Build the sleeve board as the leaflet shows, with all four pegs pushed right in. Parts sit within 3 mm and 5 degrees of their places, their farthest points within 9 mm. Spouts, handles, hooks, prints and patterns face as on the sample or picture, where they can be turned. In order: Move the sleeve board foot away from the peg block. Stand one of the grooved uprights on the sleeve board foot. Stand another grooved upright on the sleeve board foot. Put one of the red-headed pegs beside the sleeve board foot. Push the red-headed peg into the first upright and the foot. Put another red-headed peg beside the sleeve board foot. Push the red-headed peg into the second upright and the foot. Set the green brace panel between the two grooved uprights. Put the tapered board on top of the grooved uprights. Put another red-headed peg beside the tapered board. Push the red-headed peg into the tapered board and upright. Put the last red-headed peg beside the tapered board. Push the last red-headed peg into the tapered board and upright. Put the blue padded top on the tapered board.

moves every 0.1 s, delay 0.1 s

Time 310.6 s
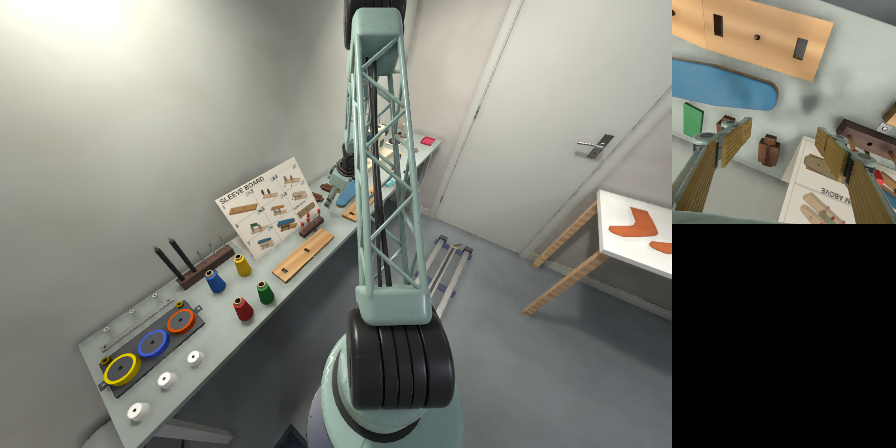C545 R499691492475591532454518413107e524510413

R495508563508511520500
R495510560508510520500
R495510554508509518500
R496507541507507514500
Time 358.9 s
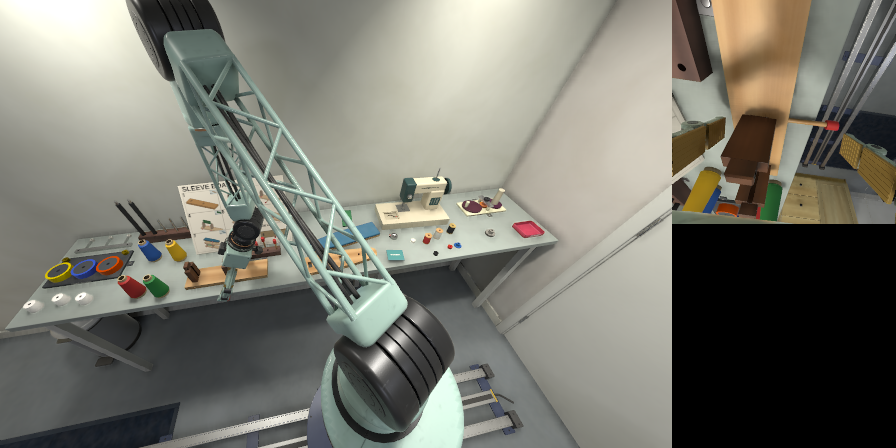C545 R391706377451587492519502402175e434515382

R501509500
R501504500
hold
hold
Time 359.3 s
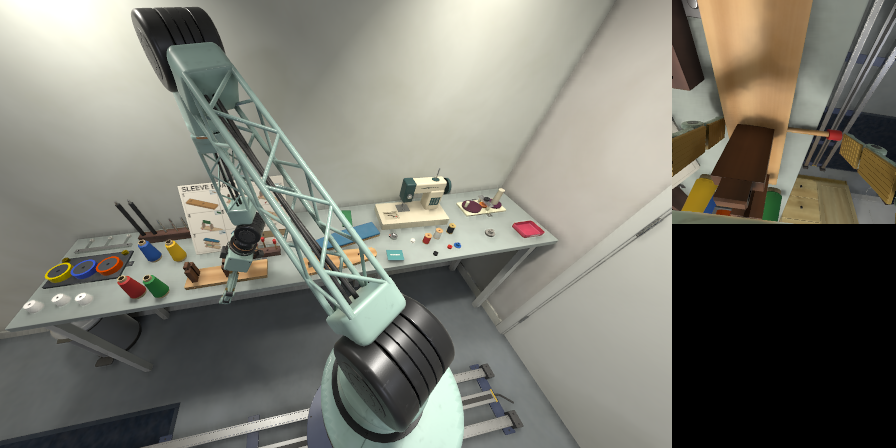C545 R391711377451587492519502402175e432520384

R501498500500500500482
R502497500
R502496500
hold
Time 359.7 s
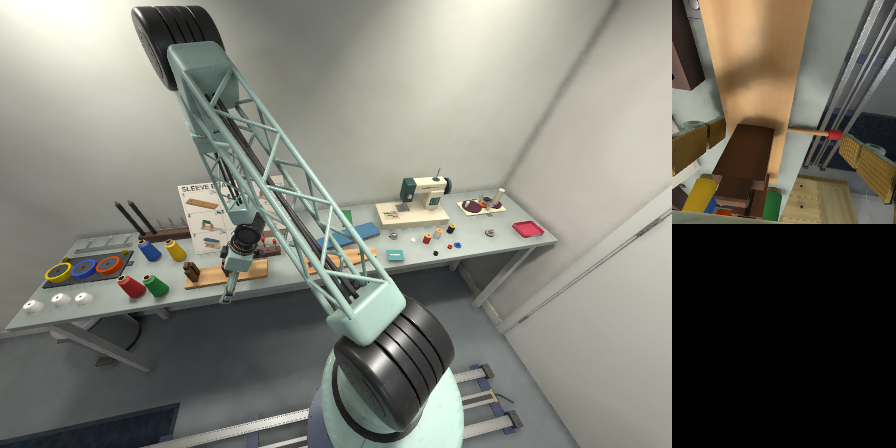C545 R391710377451587492519502402168e433519384

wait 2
R500500500
hold
R500499501500500500471
R501496506499500500500
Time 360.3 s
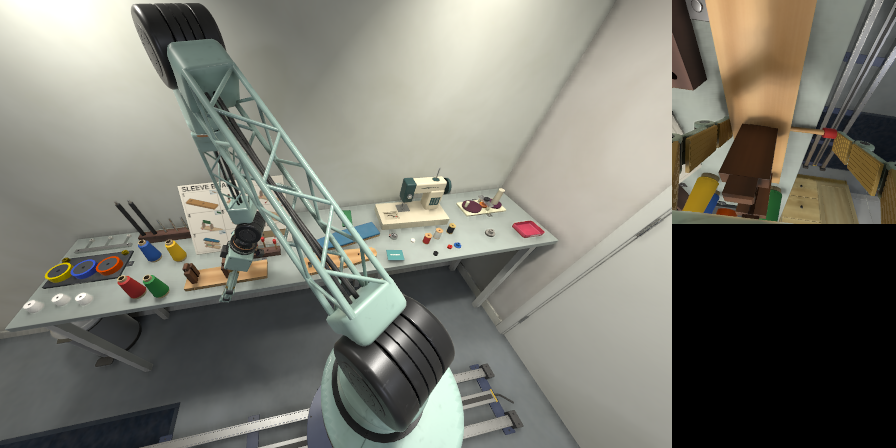C545 R392710377451587492519502402157e433518383

R501494512
R501494511499500500500
R501496506499500500500
hold
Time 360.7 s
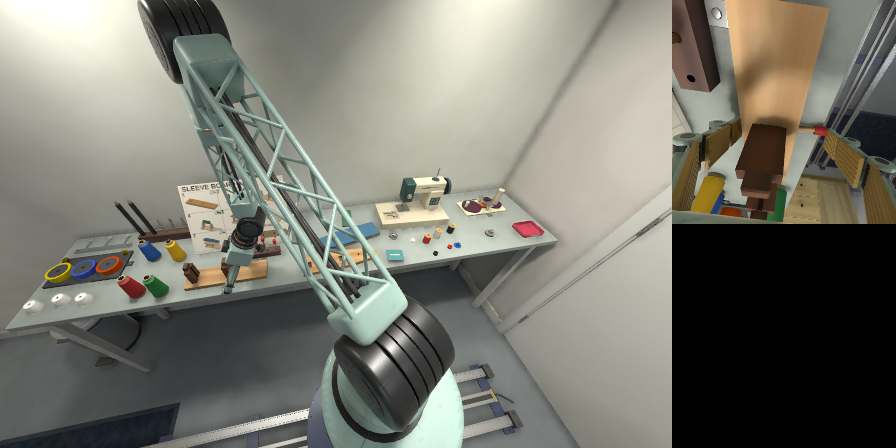C545 R392708381451587491519501402132e436516384

hold
hold
R499500505500500500465
R498499509
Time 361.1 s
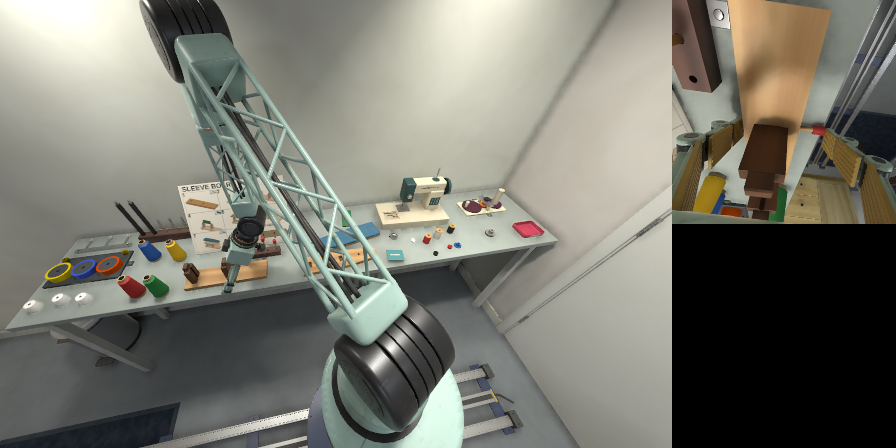C545 R392707381451587491519500402128e437516385

R499499508
R500500505
hold
R499501501
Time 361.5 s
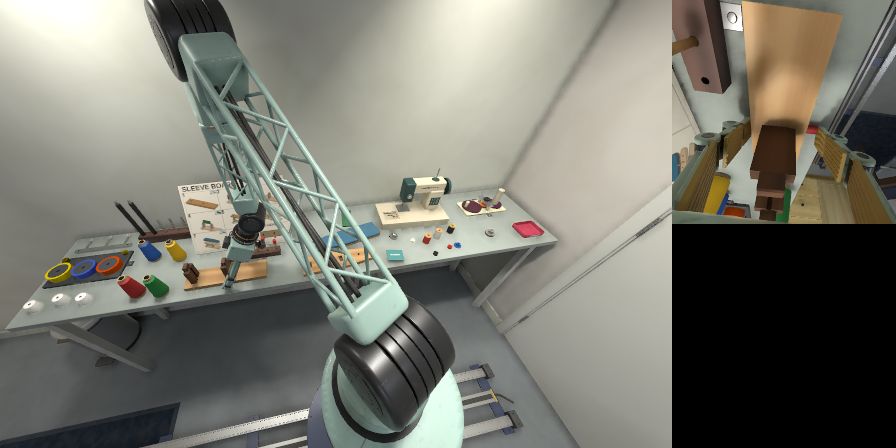C545 R392707384451587490519500402105e438516386

hold
hold
R500500500500500500500
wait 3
R500500500500500500518
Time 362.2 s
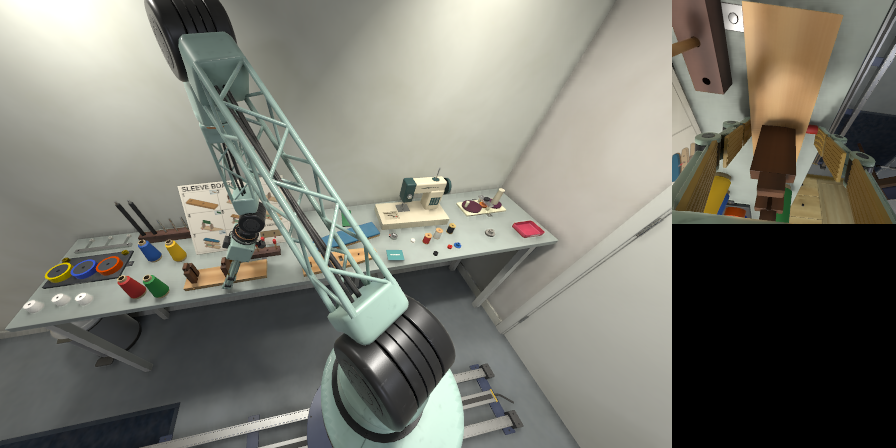C545 R392707384451587490519500402104e439516386

hold
hold
hold
hold
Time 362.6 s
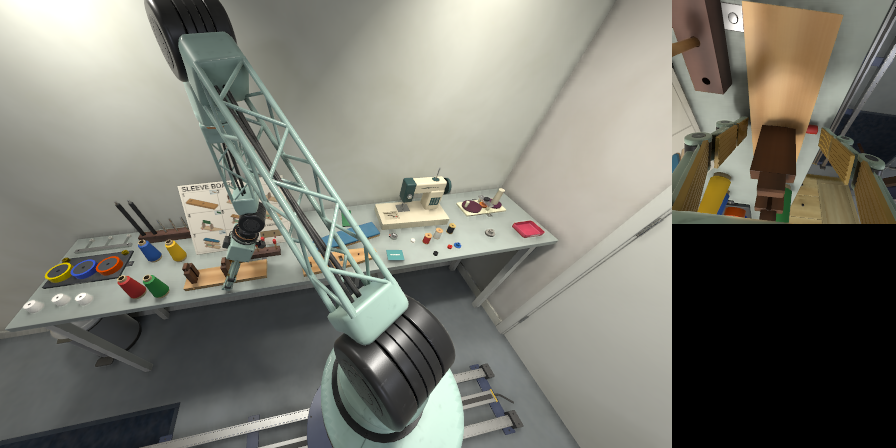C545 R392707384451587490519500402122e439516386

hold
R500499500
R501493500
R505486501
R519480504
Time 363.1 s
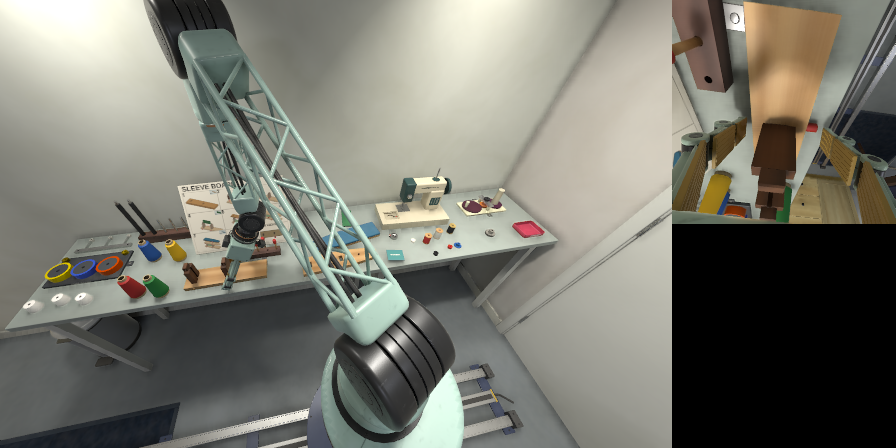C545 R392705384451587490519500402122e439515385

R531478506
R533479507
R526485505
R514493502
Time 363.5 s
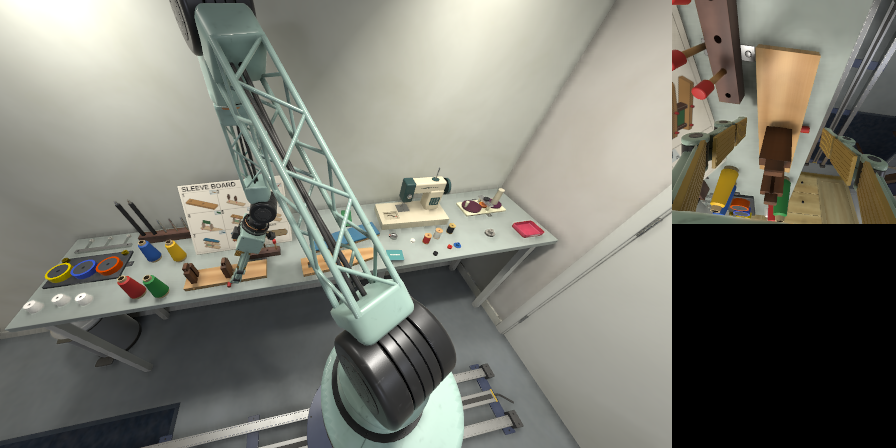C545 R403696387451587491518500402122e450506386

hold
hold
hold
R505492504502497501460
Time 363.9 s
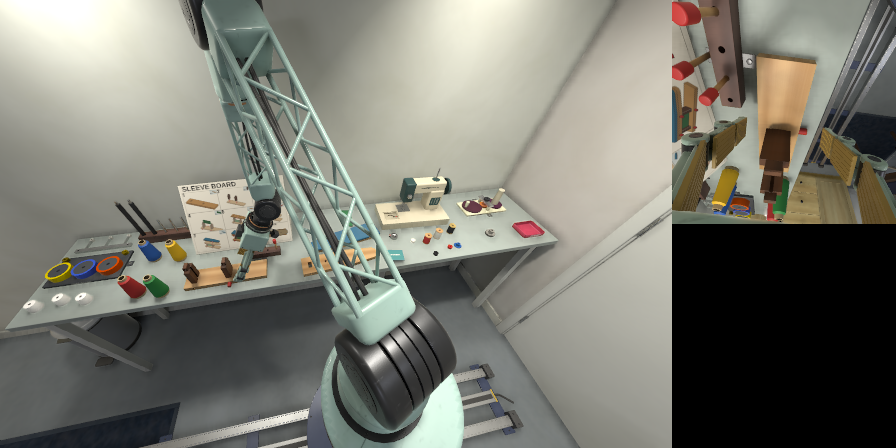C545 R406695387451587490519500402122e454504387

R511484509504495502460
R522474517504494504460
R532470525504496505500
R542474533501503505500
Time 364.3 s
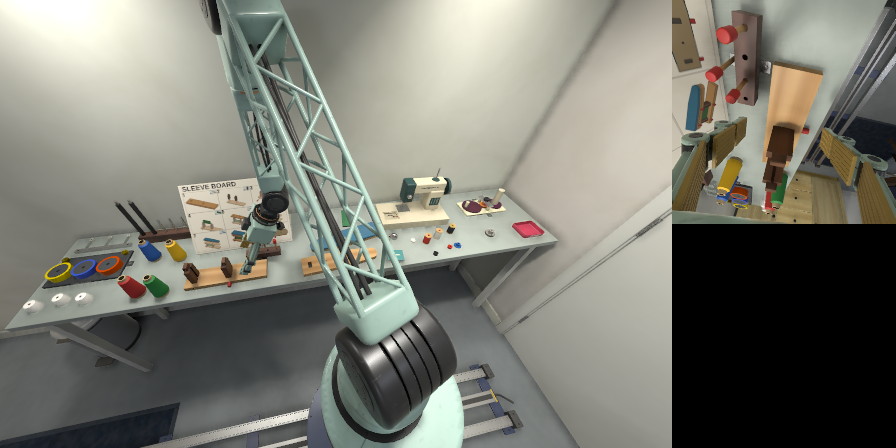C545 R411688391449586492525505403122e462498387

R547482537499509505500
R548494539497512505460
R547502538495513505460
R537513533495512505460
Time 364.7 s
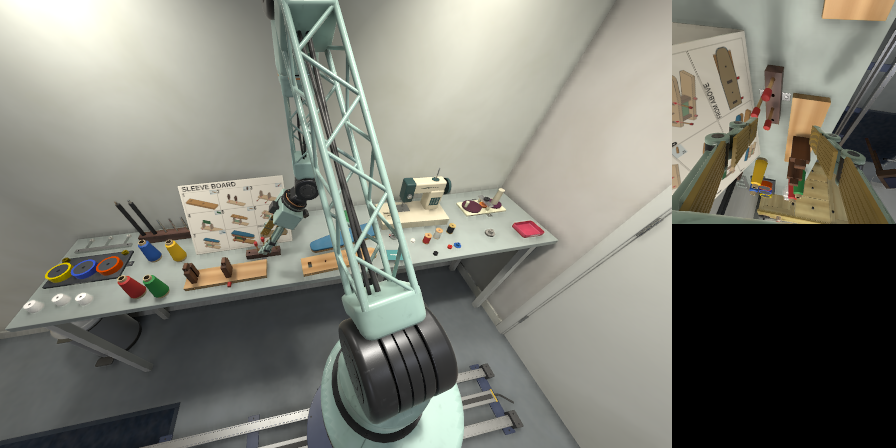C545 R430680407442581497514507401089e485494394

R524520525496508505460
R508524513498504504467
R498524506499502502500
R493518501
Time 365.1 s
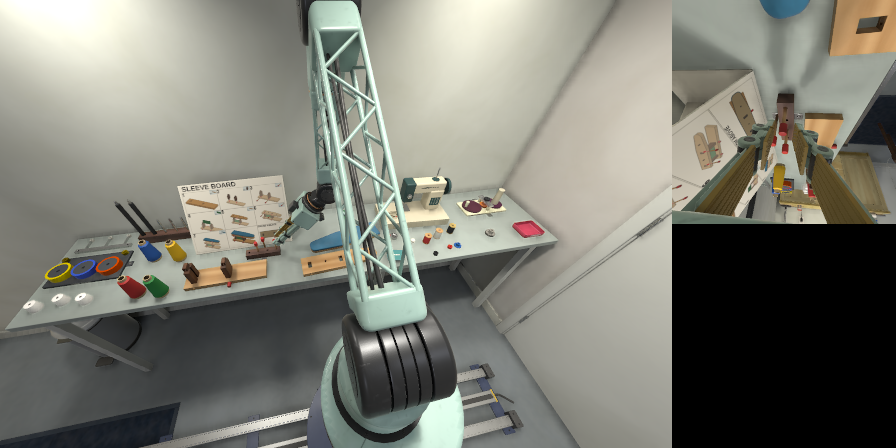C545 R441689417435576498502500400027e499505407

R494511500
R498505499
hold
hold
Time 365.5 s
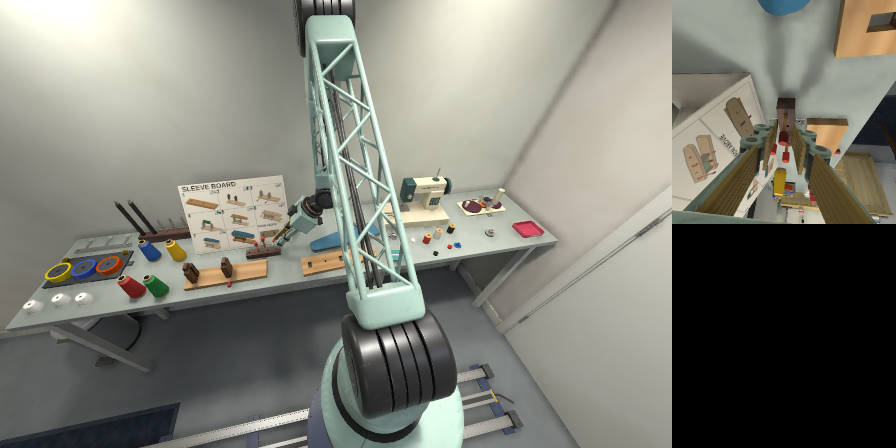C545 R440693418435576499502500400027e497511411

hold
R499500500500500500473
hold
R500500500
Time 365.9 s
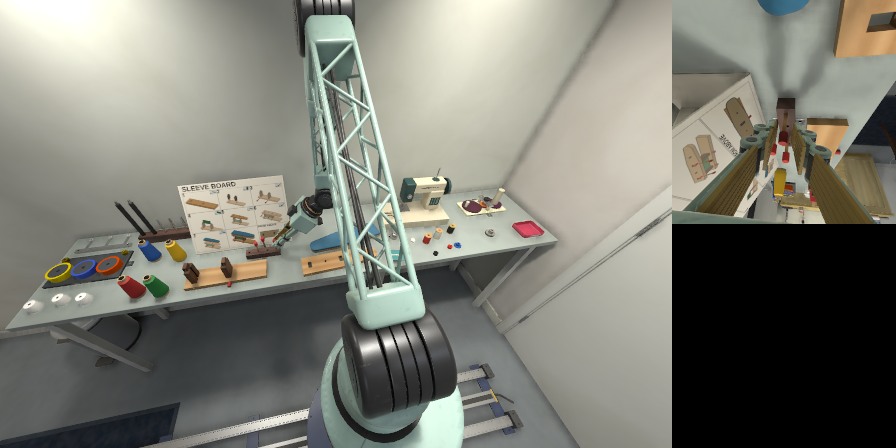C545 R440693418435576499501500400027e496511410

hold
hold
hold
R500499500
